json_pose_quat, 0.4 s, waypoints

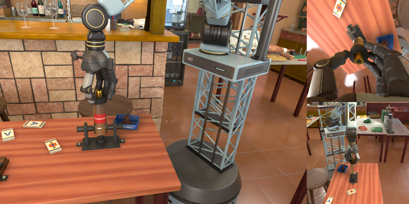R 759 54 219, 0 0 -100, -86 -52 0, 52, tips 0 -36 175, 30 26 176, 0 39 179, -30 28 177. Camera 1057 771 570, -55 -71 -43, -80 59 6
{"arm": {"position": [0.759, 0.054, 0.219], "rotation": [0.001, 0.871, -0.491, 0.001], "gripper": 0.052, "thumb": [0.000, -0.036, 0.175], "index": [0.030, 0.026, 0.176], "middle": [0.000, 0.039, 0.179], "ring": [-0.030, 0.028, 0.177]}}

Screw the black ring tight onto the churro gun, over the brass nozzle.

{"arm": {"position": [0.758, 0.054, 0.219], "rotation": [0.001, 0.874, -0.486, 0.001], "gripper": 0.057, "thumb": [0.000, -0.039, 0.176], "index": [0.030, 0.029, 0.176], "middle": [0.000, 0.041, 0.179], "ring": [-0.030, 0.030, 0.177]}}
